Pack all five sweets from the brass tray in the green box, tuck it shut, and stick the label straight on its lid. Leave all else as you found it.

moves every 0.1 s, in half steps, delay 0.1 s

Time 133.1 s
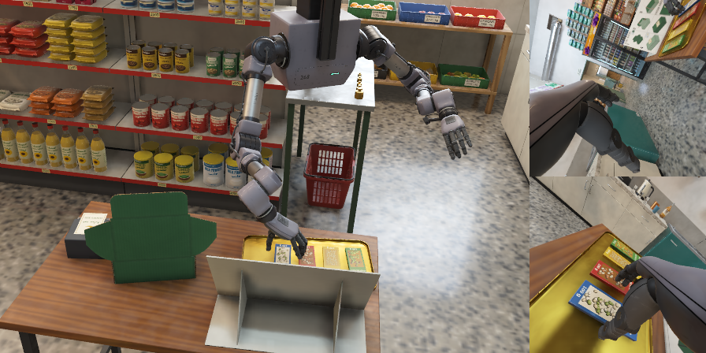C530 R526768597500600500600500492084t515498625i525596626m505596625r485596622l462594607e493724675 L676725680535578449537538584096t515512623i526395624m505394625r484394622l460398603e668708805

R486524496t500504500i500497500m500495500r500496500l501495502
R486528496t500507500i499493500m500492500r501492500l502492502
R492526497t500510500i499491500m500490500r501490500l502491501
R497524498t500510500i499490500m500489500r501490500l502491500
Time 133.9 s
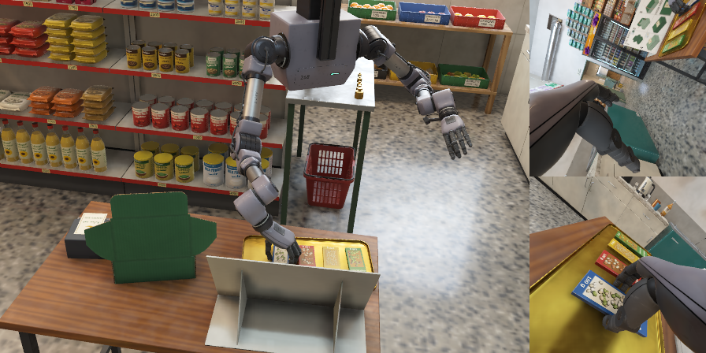C530 R524776596500600500600500492051t515513625i523580626m505579625r486579622l466577609e493723675 L676725680535578449537538584096t515512623i526395624m505394625r484394622l460398603e668708805

Rt500507499i500499499m500496499r500498499
Rt501514498i500496499m500494499r500497499
R500500500t501516498i500494499m500496499
R499482502t501518497i499491499m500493499l500499500
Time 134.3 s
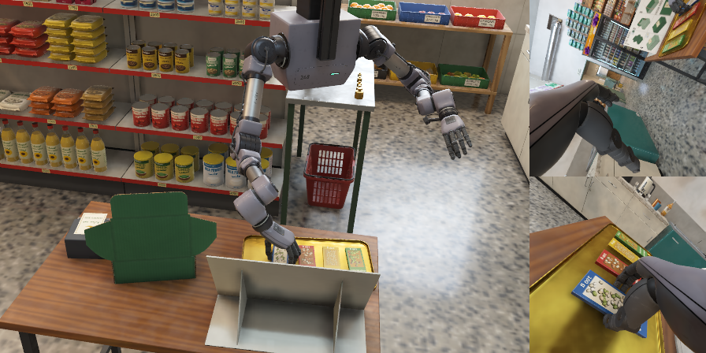C530 R524776596500600500600500492049t515514624i523578625m505578625r486578622l466575609e493723675 L676725680535578449537538584096t515512623i526395624m505394625r484394622l460398603e668708806

R496462502500502500500l501497500
R481444504500510500500
R466440508501520498500
R442438515499532497500
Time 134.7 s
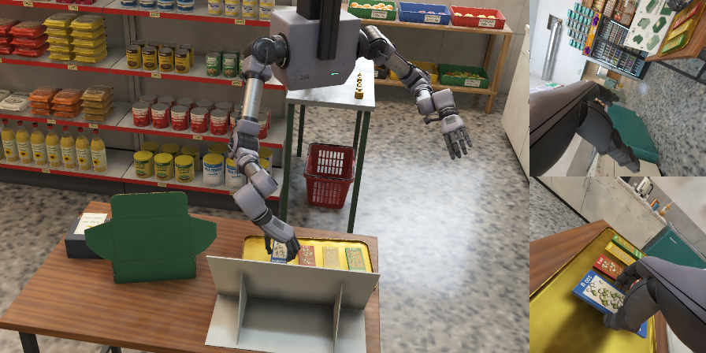C530 R522770597500600500599500489047t515515624i523577625m505578625r486578622l467572609e490724676 L676725680535578449538538584096t515512623i526395624m505394625r484394622l460398603e668708806

R423438519498542499500
R409442519498546499500
R402450517500546500500
R399460515502542501500
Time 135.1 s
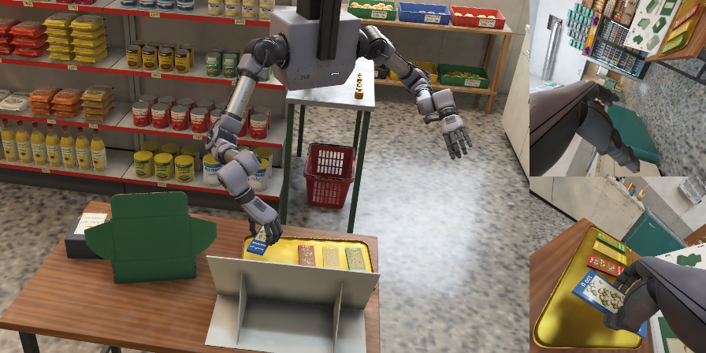C530 R507757600500600499593499462047t515515624i523577625m505578625r486578622l467572609e468722685 L676725681535578449538539584096t515512623i526395624m505394625r484394622l460398603e668708806

R397466511503542502500
R393472506505542503500
R392476500507542504500
R392482493508542506500
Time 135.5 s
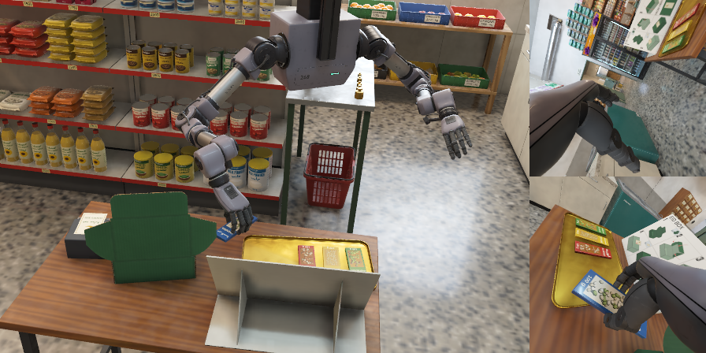C530 R486749603498600501576502436047t515515624i523577625m505578625r486578622l467572609e443707693 L676725681535578449538539584096t515512623i526395624m505394625r484394622l460398603e668708806

R392486486507542504500
R390488478504542505500
R392488472501540503500
R395490467497538501500
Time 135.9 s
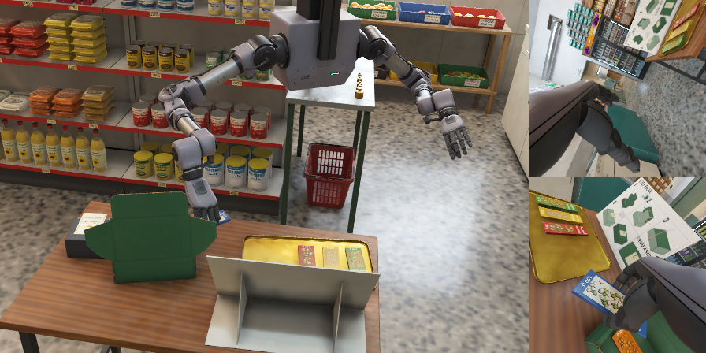C530 R463746600496600507553508416047t515515624i523577625m505578625r486578622l467572609e431689695 L676725681535578449538539584096t515512623i526395624m505394625r484394622l460398603e668708806

R394494464496538499500
R397496460493536500500t500517497m500493499
R404500460491534499500
R426512468491528499500
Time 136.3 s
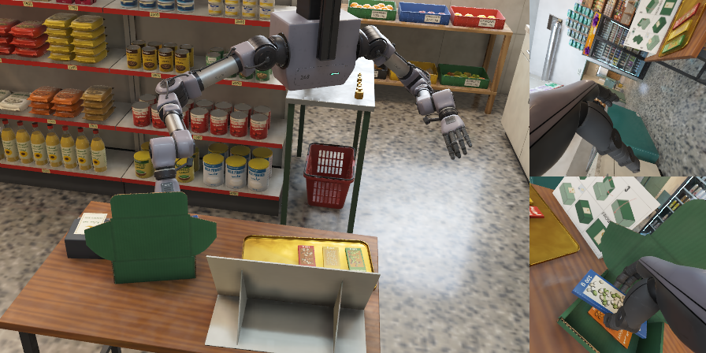C530 R441744593499600505529505404047t515515624i523577625m505578625r486578622l467572609e430685694 L676725681535578449537539584096t515512623i526395624m505394625r484394622l460398603e668708806

R448522477493520500500
R476520489
R493510496
R498502499499500502500
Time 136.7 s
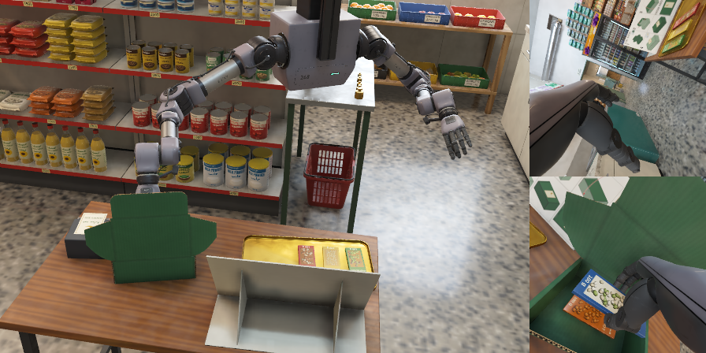C530 R429747588501600500514500401047t515515624i523577625m505578626r486577621l467572609e434691692 L676725681535578449538538584096t515512623i526395624m505394625r484394622l460398603e668708805

hold
hold
hold
hold
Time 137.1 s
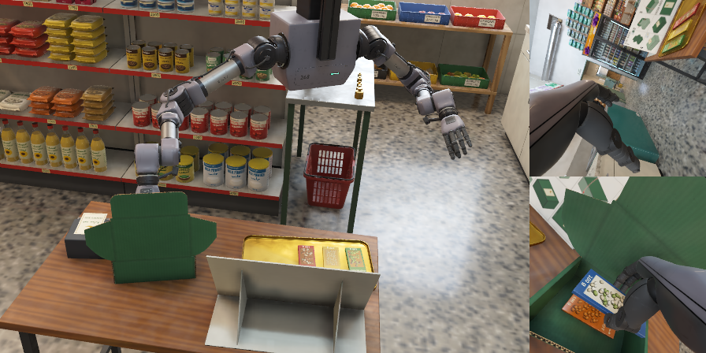C530 R429748588500600500514500401047t515515624i523577625m505578626r486577621l467572609e434691692 L676725681535578449537538584096t515512623i526395624m505394625r484394622l460398603e668708805

hold
R503502499
hold
hold
hold
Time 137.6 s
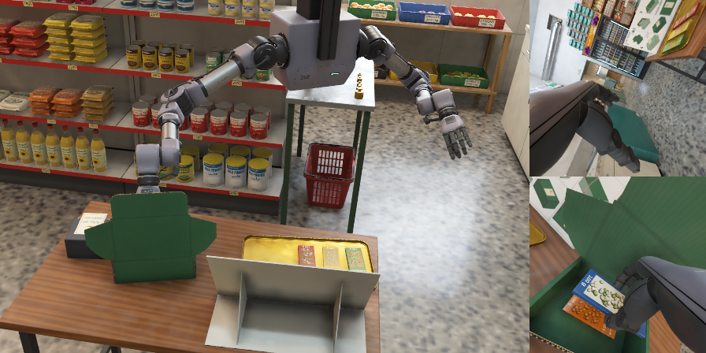C530 R430748588500600500514500401047t515515624i523577625m505578626r486577621l467572609e434692692 L676725681535578449537538584096t515512623i526395624m505394625r484394622l460398603e668708805

R498522499
R498548499
R502576501
R500588500
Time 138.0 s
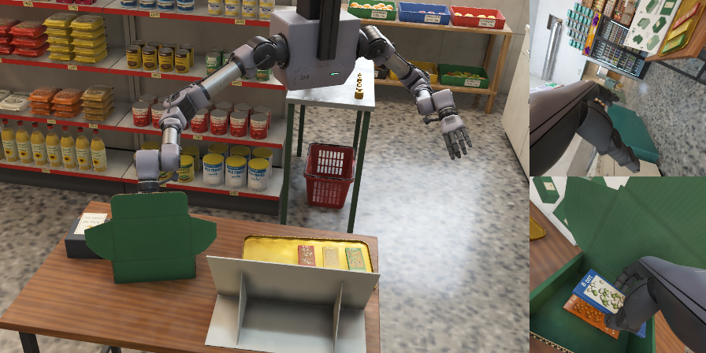C530 R429755587500600500514500401047t515515624i523577625m505578626r486577621l467572609e436696692 L676725681535578449537538584096t515512623i526395624m505394625r484394622l460398603e668708805

R500584500
R500566500
R498544499
R498526499
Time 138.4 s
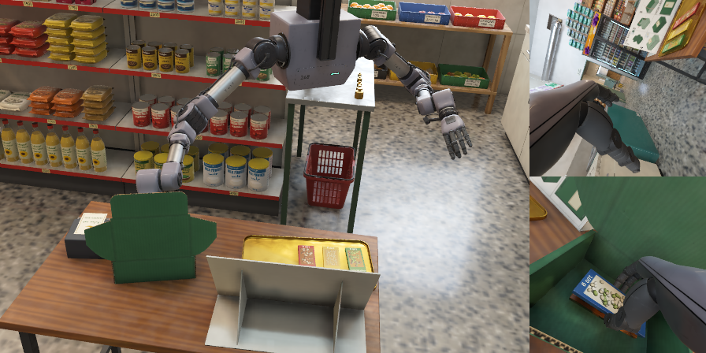C530 R429771588500600500514500401047t515515624i523577625m505578626r486577621l467572609e445706688 L676725681535578449537538584096t515512623i526395624m505394625r484394622l460398603e668708805

R500512500
hold
hold
Rt502517497m500492497
Rt501513498i500494499m500494498r500498500
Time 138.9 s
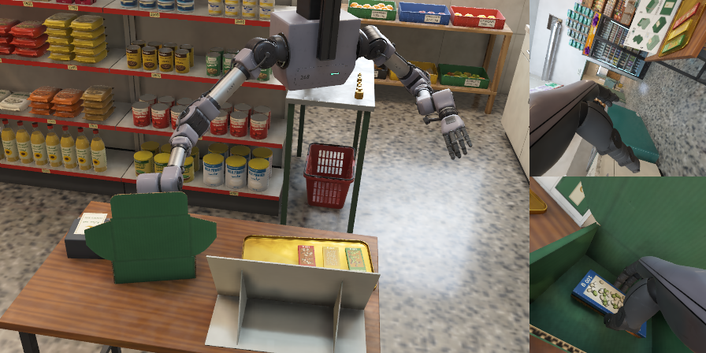C530 R429773588500600500514500401047t515515624i523577625m505578626r486577621l467572609e447707688 L676725681535578449537538584096t515512623i526395624m505394625r484394622l460398603e668708805

Rt500504500i500498500m500498500r500499500
R498498499t499500500i500501500m500501501r500501500
Rl500501500
R498494499t500500499i500501500m500501500r500502500l500502500
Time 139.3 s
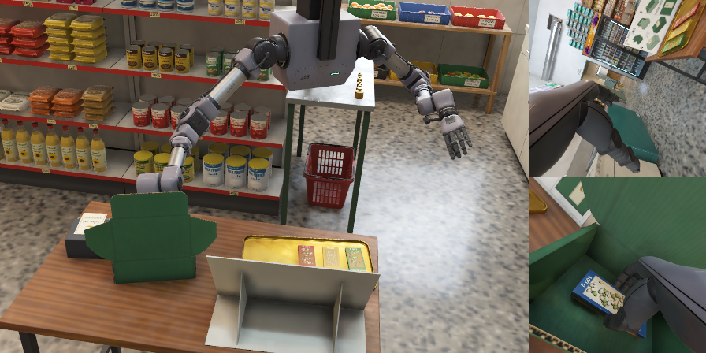C530 R429773588500600500514500401049t515514624i523578625m505578626r486577621l467572609e447707687 L676725681535578449537538584096t515512623i526395624m505394625r484394622l460398603e668708805

R498476499t500499500i500501500m500501500
R500454500t500497500i500503500m500503499r500503500l499504500
R500426500t500494500i501507500m500507499r499507500l498509500
R503408502t501492500i501509500m500509499r499509500l497514500
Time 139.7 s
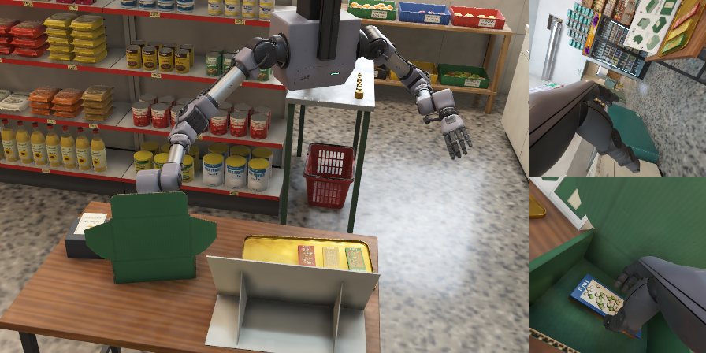C530 R429768587500600500514500401053t514512624i523580625m505580626r486580621l466575610e444705689 L676725681535578449538538584096t515512623i526395624m505394625r484394622l460398603e668708805

R519406508503494499500t501490500i501510500m500510500r499511500l497514499
R542418516504488501500t500489500i501511500m500510500r499511500l498510497
R571450527507482500500i501507500m500507500l499506498
R591482536507476500500m500504500
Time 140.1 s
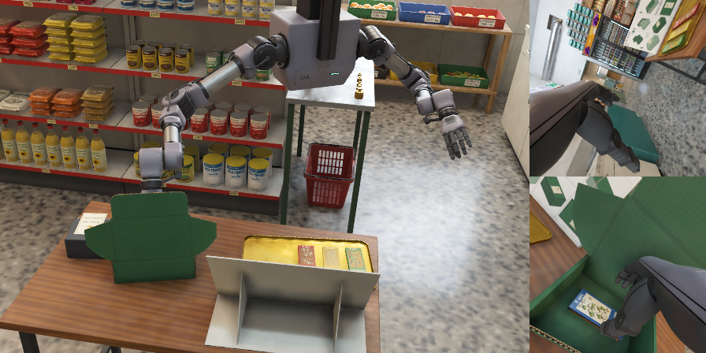C530 R433750589499600501518501402077t515501624i525593625m505592625r485593622l463591608e434692693 L676725680535578449538539584096t515512623i526395624m505394625r484394622l460398603e668708806

R602500538506472499500
R604506535504468498500
R603508530502468497500
R605508526499466497500
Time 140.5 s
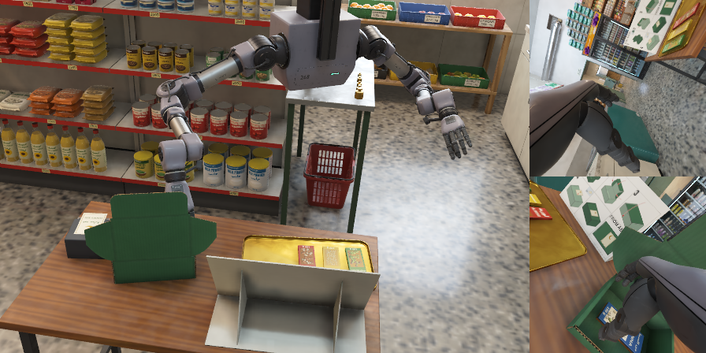C530 R453748597498600504536505407084t515497624i525596625m505596625r485596621l462595607e430688696 L676725681535578449537538584096t515512623i526395624m505394625r484394622l460398603e668708805

R605510522498466496500
R604510516495464497500
R606512510495464497500
R608514507497462498500
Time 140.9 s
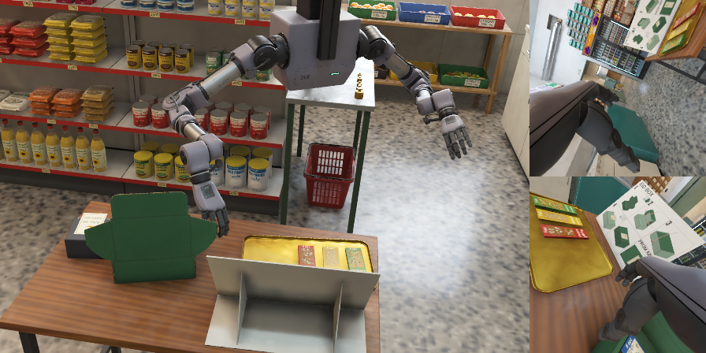C530 R475750601498600502558503418084t515497624i525596625m505596625r485596621l462595607e436700697 L676725681535578449537538584096t515512623i526395624m505394625r484394622l460398603e668708805

R610514501498462496500
R606514496497462498500
R605512493498462499500
R606512491501462498500
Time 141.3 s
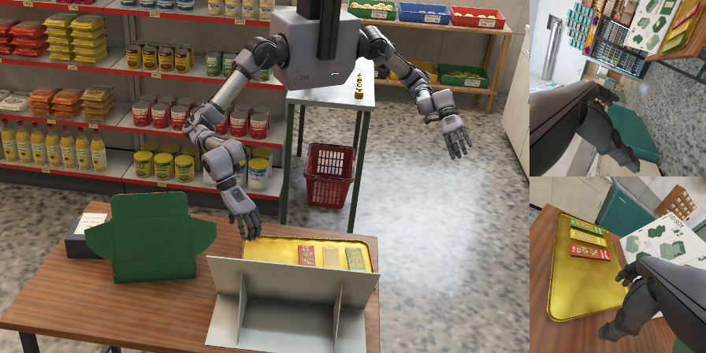C530 R497753602500600499578500437084t515497624i525596625m505596625r485596621l462595607e454718692 L676725681535578449537538584096t515512623i526395624m505394625r484394622l460398603e668708805

R606512488501462498500
R605512486501460498500
R605514483502458501500
R605518483502458501500
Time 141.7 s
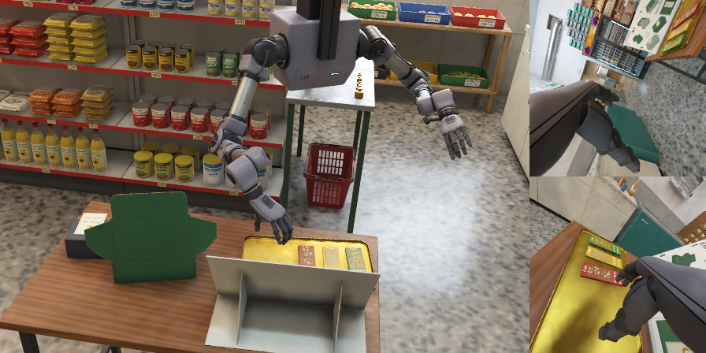C530 R519755599501600500592499461084t515497624i525596625m505596625r485596621l462595607e479726683 L676725681536578449537538584096t515512623i526395624m505394625r484394622l460398603e668708805

R598528483500458500500
R585540487499460502500
R559548494499472502500
R530548498
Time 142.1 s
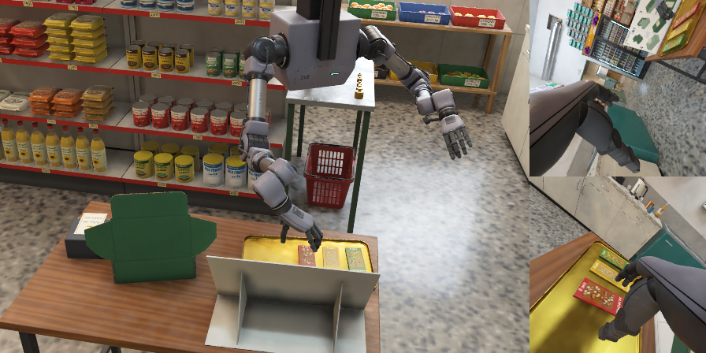C530 R539761596500600501600500491084t515497624i525596625m505596625r485596621l462595607e503723673 L676725681535578449537538584096t515512623i526395624m505394625r484394622l460398603e668708805

R506534502
hold
hold
hold
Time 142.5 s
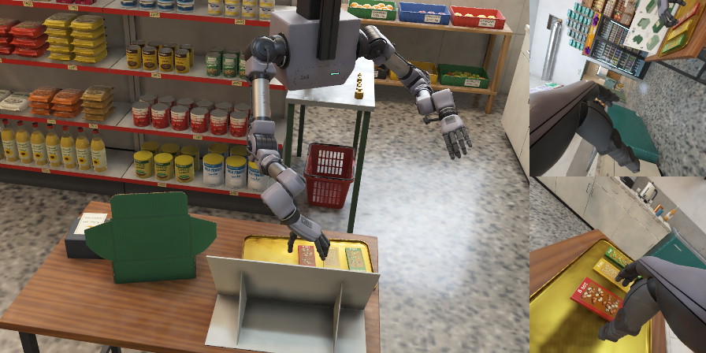C530 R543768596500600501600500496084t515497624i525596625m505596625r485596621l462595607e507722672 L676725681535578449537538584096t515512623i526395624m505394625r484394622l460398603e668708806

R498500499
R498502499500498500500t500504500i500498500m500498500r500498500l500499501
R498512499t500507500i499494500m500495500r501494500l501496502
R498524499500496500500t500510500i499491500m500492500r501491500l501493502
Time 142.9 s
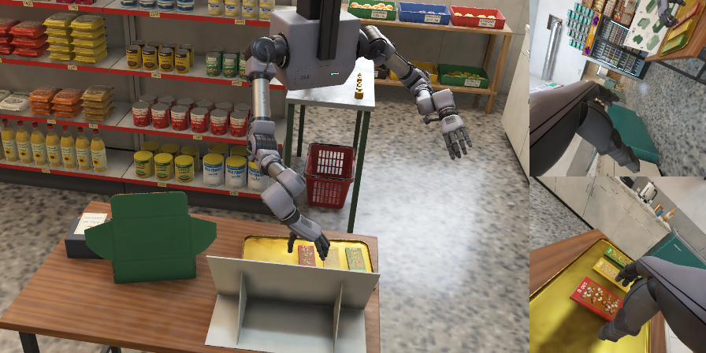C530 R543768596500600500600500496083t515498624i525595625m505596625r485596621l462594607e507722672 L676725681535578449537538584096t515512623i526395624m505394625r484394622l460398603e668708805

R500528500t500510500i499490500m500490500r501490500l502491502
R500526500t500511500i499490500m500489500r501490500l502491500
R500524500t500511500i499490500m500489500r501490500l502493499
R500522500t500511500i499490500m500489500r501489500l501495498
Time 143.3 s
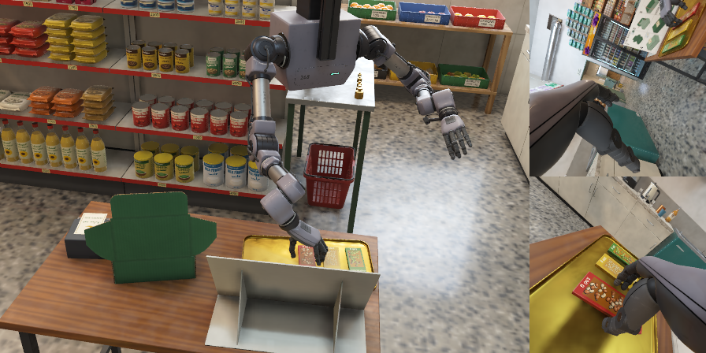C530 R543773596500600501600500498058t515510624i524583625m505584625r486584621l465582611e508721672 L676725681535578449537538584096t515512623i526395624m505394625r484394622l460398603e668708805

R499514502t500499500i500499500m500501500r500495500
R496510502499498502500t501503500i500499500m500501500r500499500l500499500
Rt501506500
Rt501508500i500496500m500497500r500501500l500498500
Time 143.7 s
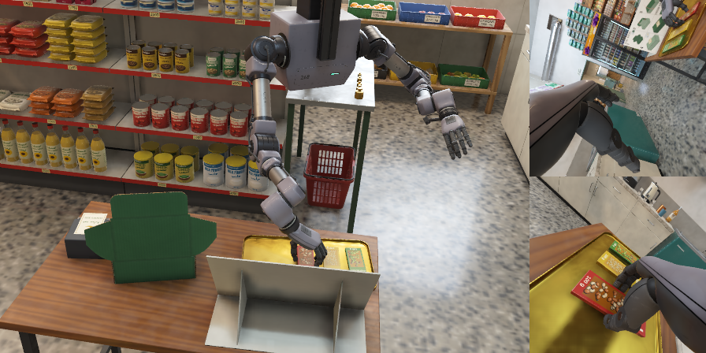C530 R543776595500600500600500499050t515514624i523579625m505580625r487577621l466577609e509721672 L676725680535578449537538584096t515512623i526395624m505394625r484394622l460398603e668708806

Rt500508499i500494499m500496499l501497500
R498502503t500509498i499493499r500499500l501497500
R495484504t500510498i499492499m500496499
R491466503500502500500t501512499
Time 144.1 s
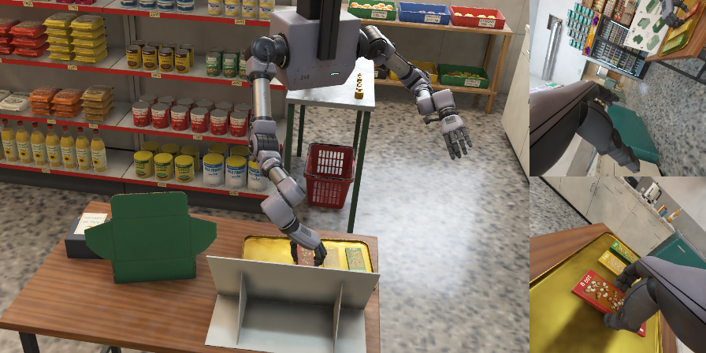C530 R543776596500600500600500499048t515516624i523579625m505579625r486578621l466573609e509721672 L676725680535578449537538584096t515512623i526395624m505394625r484394622l460398603e668708805

R479450503500510500500t501513498
R465444506501518498500t501514498i499492499m500496499
R440442511501528498500t501515497i499491499m500495499r500498500
R419444514501536498500t502516497
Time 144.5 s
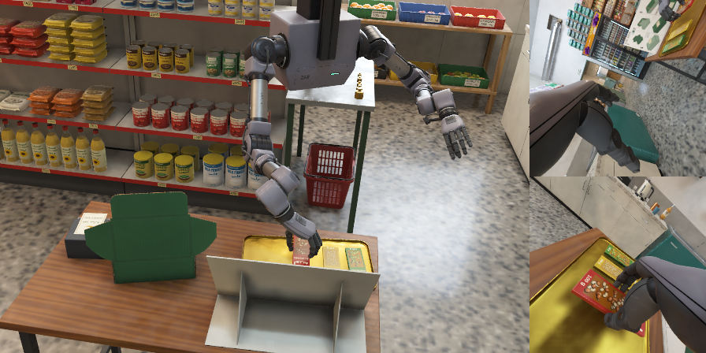C530 R538765597500600500600500490048t514516624i523578625m505579625r486578621l466573609e503724674 L676725680535578449538538584096t515512623i526395624m505394625r484394622l460398603e668708805

R407448513501540498500t502517497i499490499
R406452512501540498500
R402458510500540500500
R400464510502538501500
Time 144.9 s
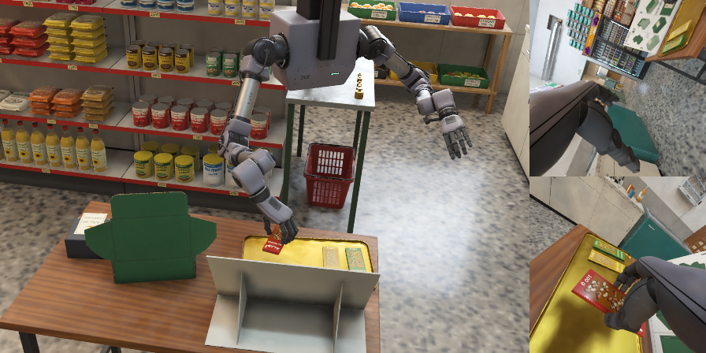C530 R519755599501600500593499462047t515517624i523578625m505579625r486578622l466573609e482726682 L676725680535578449538539584096t515512623i526395624m505394625r484394622l460398603e668708806

R398470509503538502500
R397476507503538502500
R397482507505536503500
R396486505507536504500
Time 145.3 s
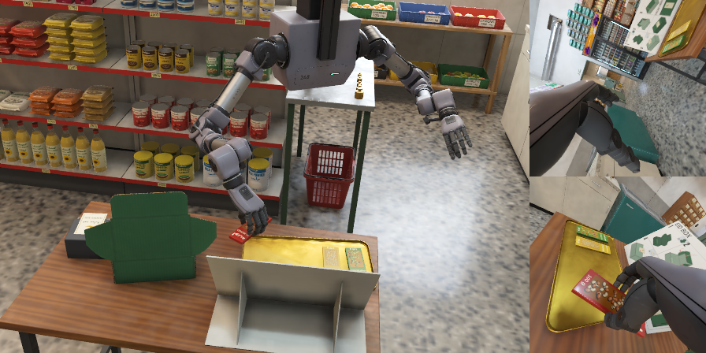C530 R497749601499600501579502438047t515517624i523578625m505579625r486578622l466573609e458718689 L676725680535578449538539584096t515512623i526395624m505394625r484394622l460398603e668708806

R395488503508536503500
R393490499508536503500
R395492493507534504500
R396492487506534506500
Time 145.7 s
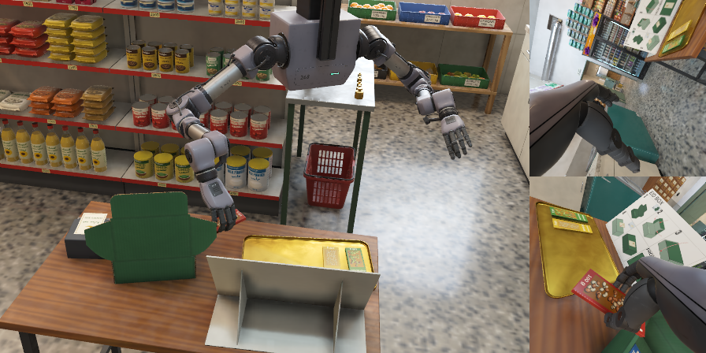C530 R475747602498600508560507420047t515517624i523578625m505579625r486578622l466573609e438701694 L676725681535578449538539584096t515512623i526395624m505394625r484394622l460398603e668708806

R395492478504536505500
R395492474501534503500
R398492469496532502500
R399494464492532502500
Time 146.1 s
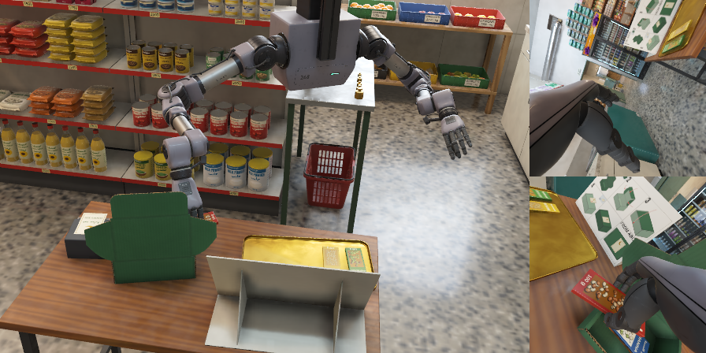C530 R453745597498599510538510408047t515517624i523578625m505579625r486578622l466573609e431689695 L676725681535578449538539584096t515512623i526395624m505394625r484394622l460398603e668708806

R404498460490528501500
R408504461488524499500
R431514471488520499500
R451522480490516501500
